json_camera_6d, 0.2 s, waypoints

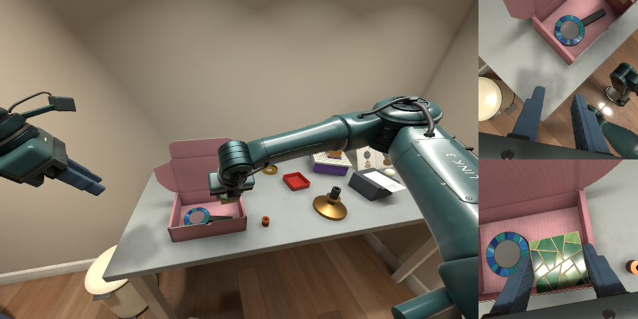R -32 104 490, -12 49 86, 97 -11 20, 53. L -298 51 328, 30 62 73, 70 37 -61, 30. Base. Head -14 31. Camera 479, 0 -86 -52
{"right": {"position": [-0.032, 0.104, 0.490], "rotation": [-0.191, -0.863, 0.468, 0.974, -0.110, 0.196], "gripper": 0.053}, "left": {"position": [-0.298, 0.051, 0.328], "rotation": [0.647, -0.692, 0.321, 0.701, 0.373, -0.608], "gripper": 0.030}, "base": [0.000, 0.000, 0.000], "head": [-0.248, 0.545]}

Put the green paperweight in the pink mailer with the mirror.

{"right": {"position": [-0.032, 0.104, 0.490], "rotation": [-0.198, -0.862, 0.467, 0.973, -0.115, 0.200], "gripper": 0.043}, "left": {"position": [-0.298, 0.051, 0.328], "rotation": [0.646, -0.692, 0.320, 0.701, 0.373, -0.608], "gripper": 0.030}, "base": [0.001, 0.015, -0.065], "head": [-0.248, 0.545]}
